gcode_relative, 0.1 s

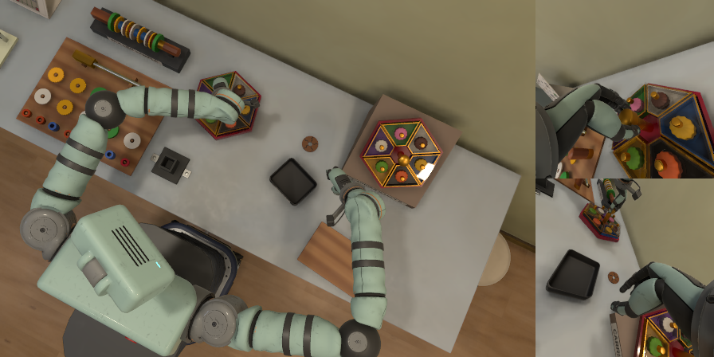R 543 -328 152, 0 1 -100, 70 72 0, 10, tips 12 23 104, 13 56 105, 5 36 62. L 642 68 99, 0 -1 -100, -67 -74 0, 27, tips 13 -19 105, 18 -58 105, 4 -58 105. Base. Camera 302 -224 1279, 15 5 -99, 46 -89 2

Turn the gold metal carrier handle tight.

T1 G91 G1 X0.0 Y0.0 Z0.0 A0.0 B0.0 C0.0 S10.6
T2 G91 G1 X0.3 Y-0.6 Z0.4 A0.0 B0.0 C-0.5 S10.7
T2 M100 (thumb) 0.1 -2.0 -1.0
T2 M100 (index) -1.0 1.9 -0.3
